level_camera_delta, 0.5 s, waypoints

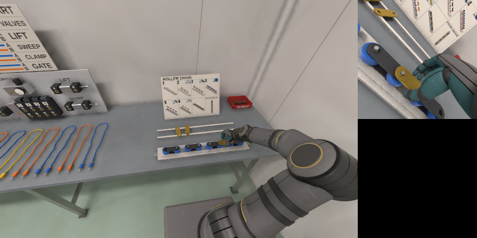R 269 618 471, -1 100 0, -16 0 99, 35, tips 12 15 105, 18 62 106, 3 63 106. Base. Head -8 43. Camera 670, 0 68 73, 100 0 0

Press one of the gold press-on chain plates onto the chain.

R501495500500500500499t500500500i500500500m500499500
